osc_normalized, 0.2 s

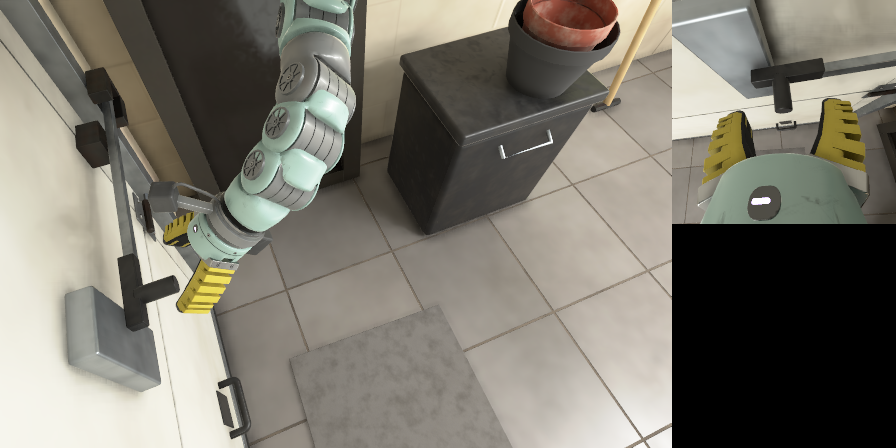R 318 373 833, 54 54 -65, 71 -71 0, 68. Camera 61 491 1293, 20 -47 -86, -92 -39 0

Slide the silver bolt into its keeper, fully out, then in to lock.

[-0.151, -0.145, 0.176, 0.000, 0.000, 0.000, -1.00]
